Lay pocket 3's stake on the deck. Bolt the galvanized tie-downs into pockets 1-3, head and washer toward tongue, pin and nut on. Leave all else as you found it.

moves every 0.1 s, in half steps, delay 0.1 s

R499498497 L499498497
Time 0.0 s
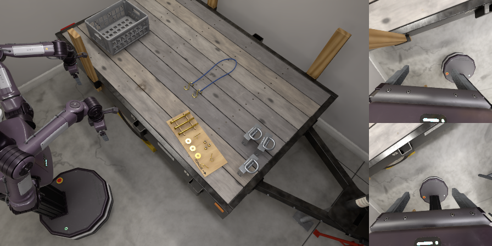C562 R406789390500600500534500406110e362708317 L345815495500600500534500406110e281728458

R499496497 L499496497
R499490497e502492505 L499488497e504492501
R499482497e503482503 L499480497e503482503
R497472497e503474503 L499472497e503472503
R498464495e502466505 L498464495e504466501
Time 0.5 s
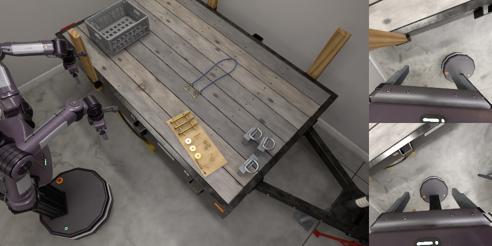C562 R406785390500600500534500406110e362704317 L346811495500600500534500406110e281725458

R499456496e501462504 L497456497e504460501
R499450497e501460504 L499448497e504456499
R499450497e501460504 L499448497e504456499
R499454497e501460504 L499452497e504458499
R499458497e501462504 L499456497e506460502
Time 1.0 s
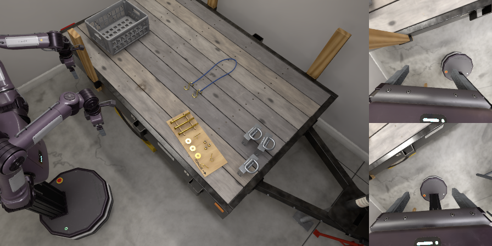C562 R406773390500600500534500406110e361695316 L345799495500600500534500406110e281715457

R499462497e502462505 L499462497e505462504
R497460497e502462505 L499462497e505462504
R497458497e502462505 L497458497e504460501
R499458497e502462505 L497458497e504460501
R499458496e502462505 L499458496e504460501
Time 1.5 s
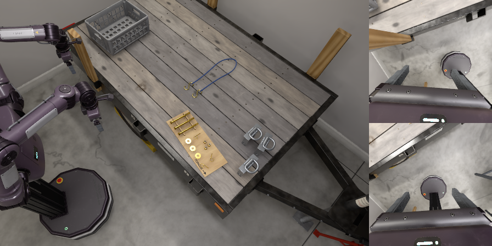C562 R406762390500600500534500406110e361684316 L345788495500600500534500406110e281704457

R499460496e502462505 L499460496e505462504
R499458497e502462505 L499456497e506460502
R497460497e502462505 L499458497e506460502
R497462497e502462505 L499460497e503462503
R499460497e502462505 L497460497e503462503
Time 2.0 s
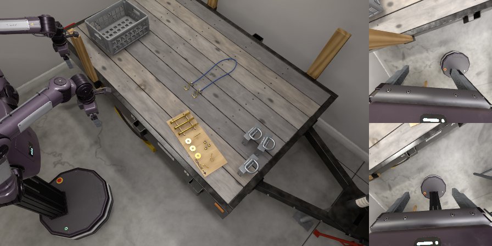C562 R406751390500600500534500406110e361672316 L346777495500600500534500406110e281692457

R499458496e502462505 L497456497e504460501
R498460495e502462505 L499460497e506460502
R498462495e502462505 L499460496e505462504
R499458497e502462505 L498458495e504460501
R499458497e502462505 L499458497e504460501
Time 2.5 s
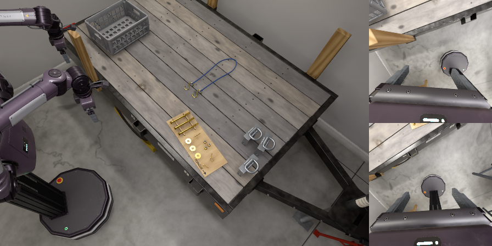C562 R406740390500600500534500406110e361661316 L346766495500600500534500406110e281681458

R499460497e502462505 L499458497e505460504
R499460497e502462505 L499458497e505460504
R498458495e502462505 L497458497e506460502
R498460495e502462505 L497460497e506460502
R499464497e504462506 L499462496e505462504
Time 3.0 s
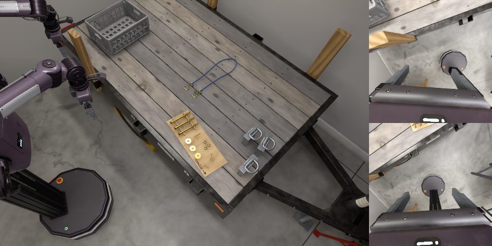C562 R406728390500600500534500406110e361650316 L345754495500600500534500406110e281670457

R499470497e508464507 L499468496e504466508
R499478496e506474506 L499478497e504476506
R499488497e502488505 L497488497e505488504
R497496497
hold
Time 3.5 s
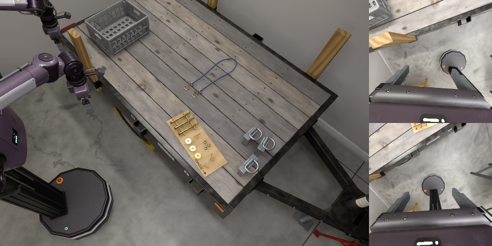C562 R406723390500600500534500406110e362641317 L345749495500600500534500406110e281662458

hold
hold
R491500495501502504500 L506504496501506498500
R482504496500506513500 L515516495502512494500
R470510500500512523500 L529534491503522491500
R457516502501516532500 L541552491504532489500
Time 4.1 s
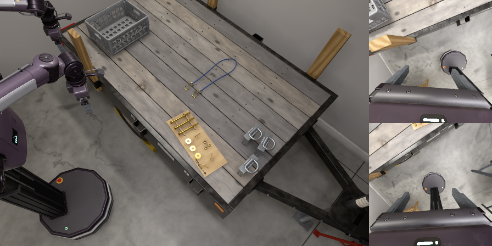C562 R404723390495600500532501405110e363642316 L347751494502600500530500404110e280663459

R442520503501520545500 L556570490506542483500
R431522504501526553500 L570580488507548475500
R430518505499528557500 L580584490504546470500e511558540
R435512505499528559500 L582584495502542465500e511564540
R441504505499528559500 L582584501502536456500
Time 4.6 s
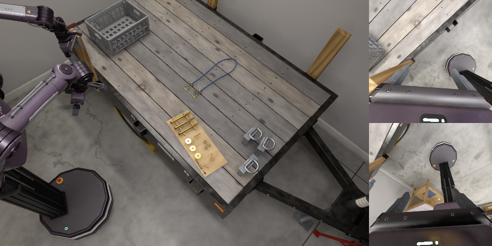C562 R387729392449586506505510401110e391657306 L367773492524597499487502401110e283678470

R449496508499528559500 L580584507503530450500
R455490508499530559500 L570588512505522444500
R464486506497530558500 L555588517506516439500
R477480505496528560500 L540584520506506434500
R487476502496528560500 L520582522506498434500
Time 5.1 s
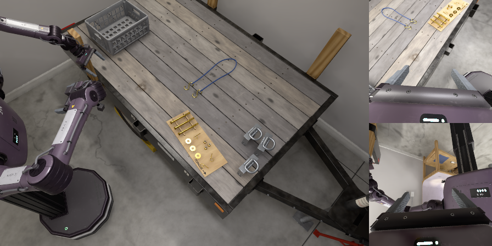C562 R376728395417552522476503403110e409682295 L385796495563577492469516406110e280701477

R499474502494530559500 L497582522503488436500
R509470503494528559500 L474578521501480437500
R520468503492528559500 L445574517497472442500e475658449
R530468500492528559500 L423572514492468449500e471658424
R539470497494528559500 L404566507489468458500e475634415
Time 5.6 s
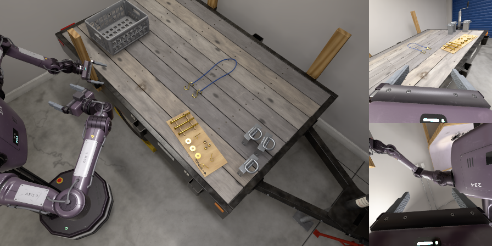C562 R377720397411503545455476414110e413718282 L383818502595529505496529404110e277736472

R547476493494526559500 L398556496488472468500
R556482490494526559500 L392548488485476476500
R565488489494526559500 L391542483483480481500
R571494484496526560500 L392538482484486486500
R577500480498526561500 L397536481487490489500
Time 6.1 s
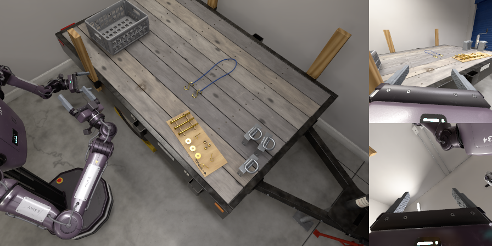C562 R392714395436462567457445428110e401745272 L355833501596504527526513404110e269763450

R581510473498526561500 L410530484488492492500
R581520467498524561500 L431524486492494493500
R581534462500524561500 L455514489495496496500
R580544458502524562500 L473508493497498497500
R578554451504524561500 L486502497
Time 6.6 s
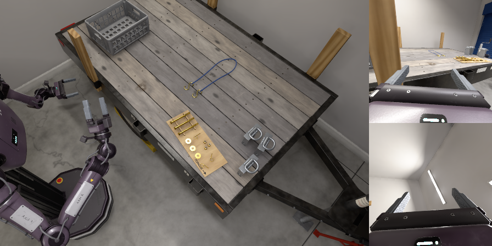C562 R415719388484440579480424438110e384761264 L333841497594500533533501406110e268771436

R576562446504524561500
R567572443504522561500
R559578440504524561500
R552586436504524561500
R543590432505524559500
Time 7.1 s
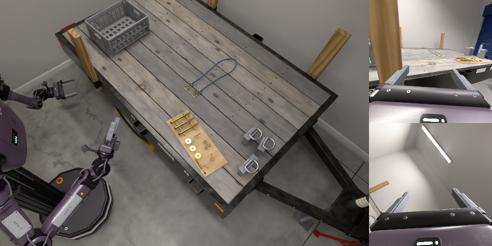C562 R436738373537445575512423437110e365769258 L331842497594499534534501406110e269772434

R535596430507524560500
R528602427507524560500
R519606426505524559500
R514608424504524561500
R505608425504524561500
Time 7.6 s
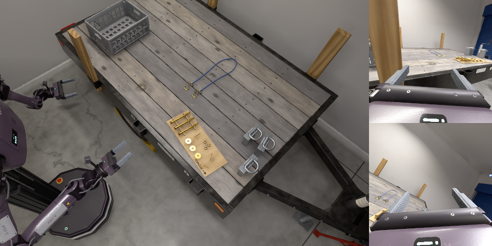C562 R445766353577476559537442428110e347770253 L331842497594500534534501406110e269772434

R498610427503522558500
R493610428502522556500
R488604430502520554500
R487590440503518547500
R489572452502514537500
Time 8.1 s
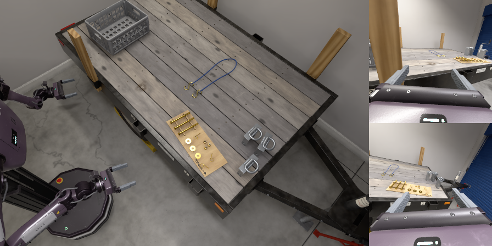C562 R445796334589522541546468417110e336765247 L331842497594500534534501406110e269772435

R490548467502510526500
R494528481501506515500
R497512490500502506500
hold
hold
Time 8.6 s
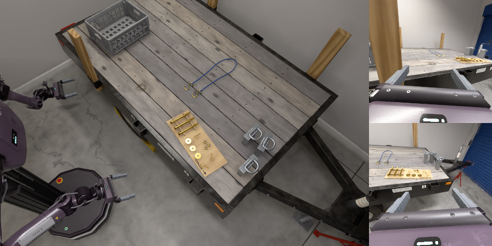C562 R443809326585541534545479413110e335763246 L331842497594500534534501406110e269772435

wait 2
L497498497
hold
R497498497
hold
R498498499
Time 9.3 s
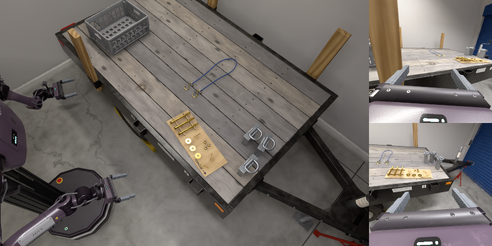C562 R443809326585541534545479413110e335763246 L331842497594500534534501406110e269772434

hold
B502500502
B510500508
B521501518
B531502527
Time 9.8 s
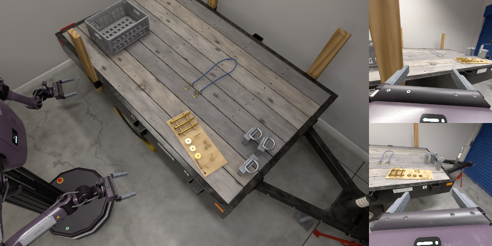C562 R445808329584540536546479414110e337763246 L330841498594499535535501406110e269772435

B539503534
B547503540
B552504544
B554504546
B554505547
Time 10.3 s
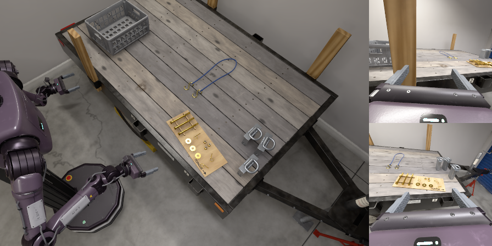C562 R469809361578541548559479422110e372763262 L331842511587500549549501413110e278772439

B553505547
B550504544
L496498499 B544503539
B537502532
B528502524
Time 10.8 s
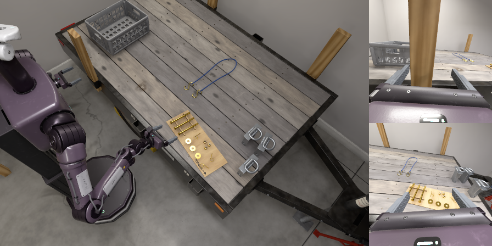C562 R489809402569541560571479433110e411763288 L328842526578500563563501422110e288772446

B519501516
B508500508
hold
hold
hold
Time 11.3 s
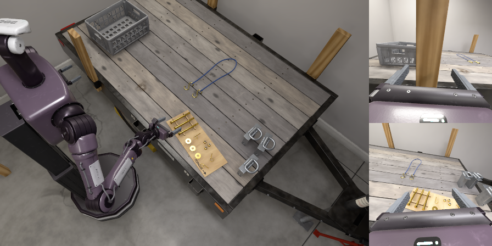C562 R493808411566541563574479436110e422763297 L326842529575499566566501425110e291772448

hold
hold
hold
hold
hold
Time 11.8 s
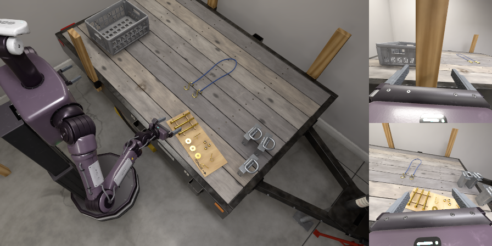C562 R493809412566541563574479436110e422763297 L326842529575500566566501425110e291772448

L505498504
L514498515
L527500531
L536502542497498501500
L543500547
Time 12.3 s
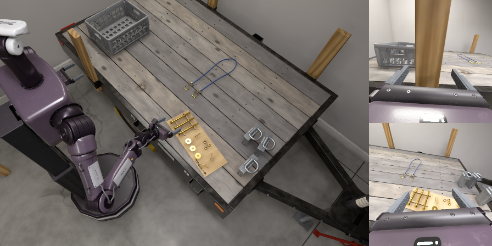C562 R493809411566541563574479436110e422763297 L331842534575500566566500425110e292773451

L544498545500498500500
L539500539
L536500531
L528498523
L518498515
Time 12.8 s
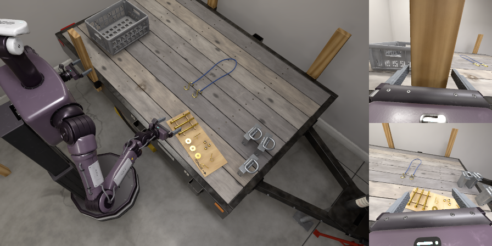C562 R493809411566541563574479436110e422763297 L342842546574500567567500426110e298774458

L506498506
hold
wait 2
L501498498500500500460
L501498498500500500460
L499498497500500500460
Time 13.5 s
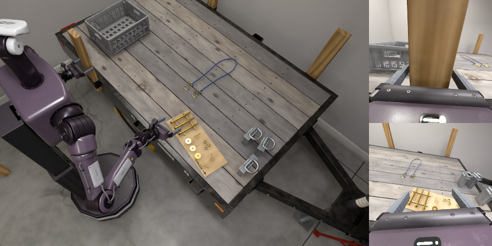C562 R493809411566541563574479436110e422763297 L344842548574500567567500426110e299774459

hold
L499498497500500500460
L501498498500500500490
L501498498500500500490
L501498498500500500490
L501496498
L499488497
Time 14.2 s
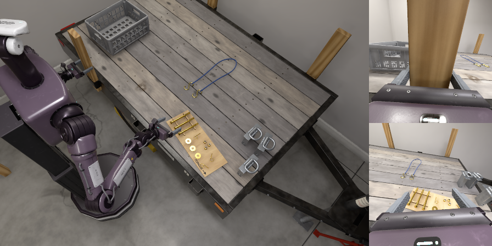C562 R493809411566541563574479436110e422763297 L344842548574500567567500426092e299774459

L499476497
L498450499
L499430497
L499416496
L501412496e444432527
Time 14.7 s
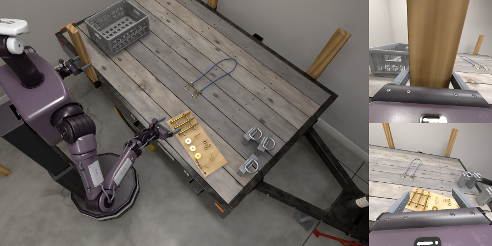C562 R493808412566541563574479436110e422763297 L343832548574502567567499426092e288766461

L503412499e455430531
L503416497e463432527
L503418497e471438528
L503426497
L501444496
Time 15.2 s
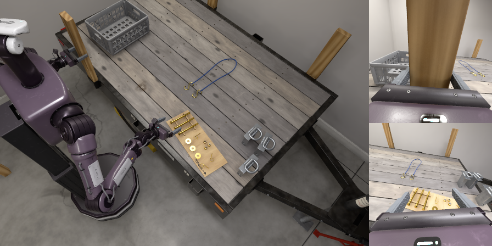C562 R493809412566541563574479436110e422763297 L343811548574502567567500426092e275745468

L501464496
L501480496
hold
L499494497
hold
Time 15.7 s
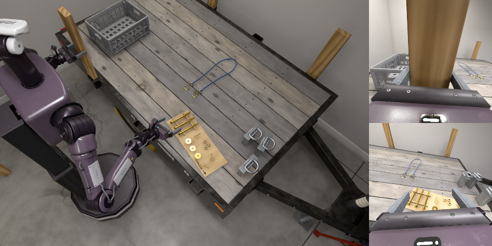C562 R493809411566541563574479436110e422763297 L344805548574501567567500426092e273738472

hold
L502500494499498502500
L503510492495494502500
L503522491487490506500
L505534487482484511500
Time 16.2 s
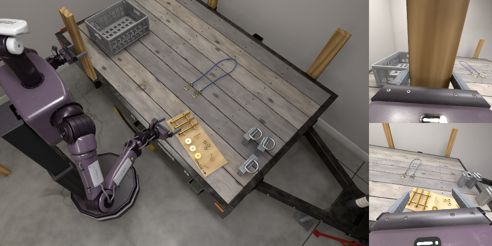C562 R493809411566541563574479436110e422763297 L344807547572505569569499428092e273737472

L506546483474478514500
L505556479469474515500
L497578467457472513500
L492600457446472509500
L499610455440472507500e503504503
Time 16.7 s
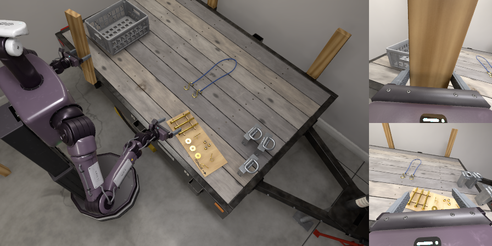C562 R493809410566540563574479436110e422763297 L345817544548529582587494451094e272736472

L507600456442470503500e504512499
L520592454444470497500e505526491
L534592452440472490500e510532491
L549580456446472485490e515546486
L561582451445470483490e522560478
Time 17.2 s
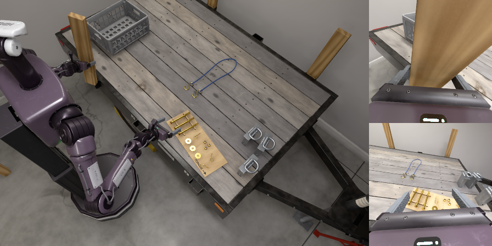C562 R492808411566540563574479436110e422763297 L348830539522557580598488482101e274741471

L574582452444470478490e532576469
L576576463450470478490e545588461
L583570468454470475490e563602452
L594560473457468470490e581604444
L598530481463468472490
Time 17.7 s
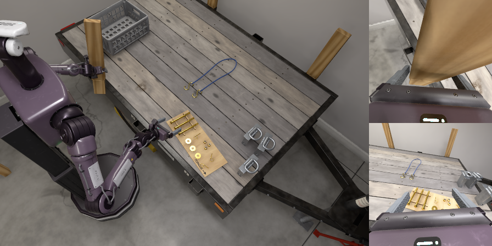C562 R493809411566541563574479436110e422764297 L366846528501583555597486520106e286763465

L588526471461470478490
L580520471461472484490
L578530472460474488460
L565526484471480492460
L530512493486492497460
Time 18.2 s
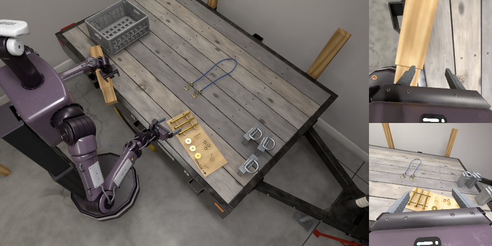C562 R493809411566541563574479435110e422763297 L390854523502598521584487552062e324784453

L504502499498498499460
L494498498501500498460
L494498498501500498466
hold
hold
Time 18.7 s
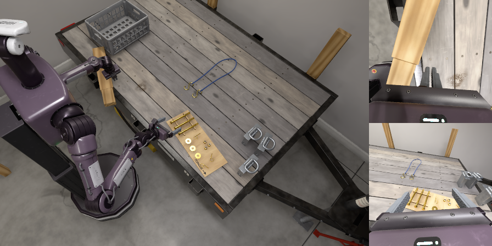C562 R493808411566540563574479436110e422763297 L391854523503598520584487553000e325784453

L492500506498502499540
L482500515496504501540
L467498527493510502540
L453498539492514504540
L443498548490516503540
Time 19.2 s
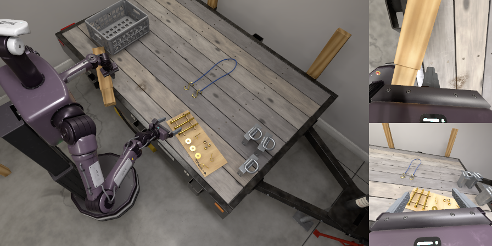C562 R493809411566541563574479436110e422763297 L384854529502599515587491548006e326783454

L440498556489516502540
L439498555488516504540
L439496553488516504540
L444496550489516502540
L451496544490514503540
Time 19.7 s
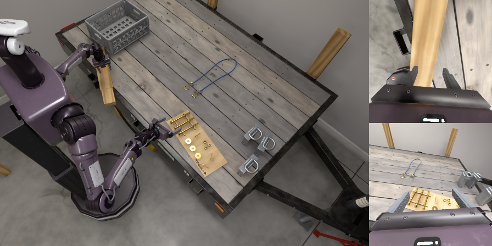C562 R493809411566541563574479436110e422763297 L369854542501600505593497536071e330780464

L462496529495510502532
L475496517497506501500
L489498507
Le500492513
L501498498500500500500
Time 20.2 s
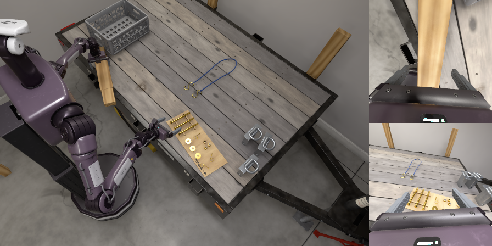C562 R493809411566541563574479436110e422763297 L362854549500600500596500529110e330776472

hold
L499500497
L499510497
R499498497 L499524497
L499542497
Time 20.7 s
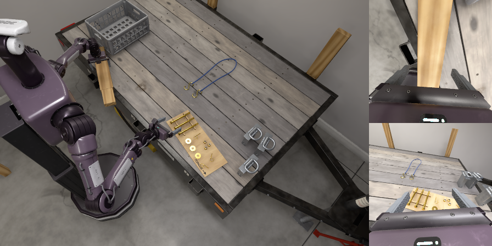C562 R493809411566541563574479436110e422763297 L362856549500600500596500529110e330775474

L499558497
L499558497500500500500
L496550499
L499544497
L499538497
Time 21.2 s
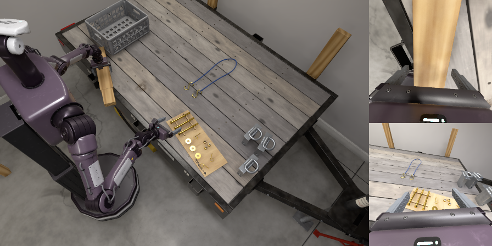C562 R493809411566541563574479436110e422763297 L362871549500600499596500529110e332772478

L499530497
L499522497
hold
hold
L499498497
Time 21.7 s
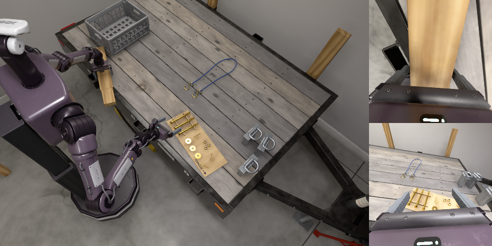C562 R493809411566541563574479436110e422763297 L362878549500600500596500529110e337768482

hold
hold
L501496498500500500460
L501496498500500500460
L499498496500500500460
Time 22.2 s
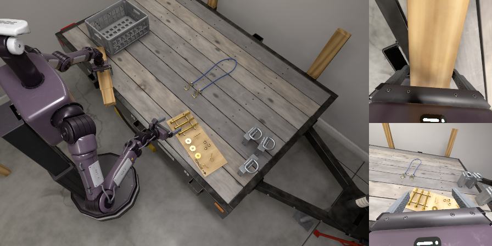C562 R493809411566541563574479436110e422763297 L362878549500600500596500529110e338768483

hold
hold
L499496497500500500460
L499496497500500500490
L499496497500500500490
L499496497500500500490
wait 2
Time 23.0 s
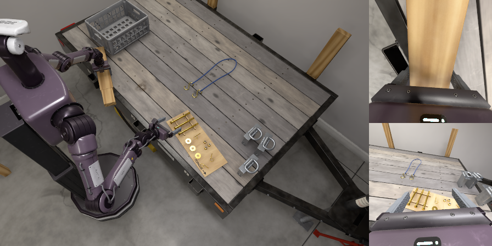C562 R493809411566541563574479436110e422763297 L362878549500600500596500529092e338768483

L499490497
L499480497
L500466500
L500458500502500501500
L499456497
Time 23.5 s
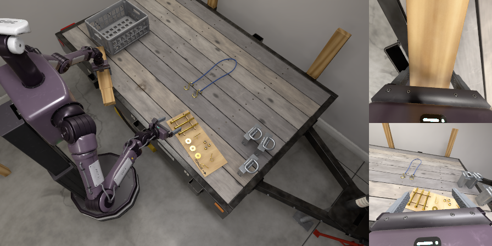C562 R493809412566541563574479436110e422763297 L362875549500600499596500529092e335770480

L501466498
L500480500
hold
hold
hold
